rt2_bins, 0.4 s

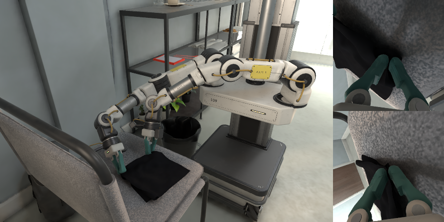R 638 -240 479, 31 68 -66, -2 -69 -72, 2. L 504 -217 483, 44 17 -88, -90 -1 -44, 2. Camera 1052 267 1075, -71 -51 -49, -58 81 -2

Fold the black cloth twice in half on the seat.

0 128 122 129 179 121 119 255 128 126 128 128 128 128 255
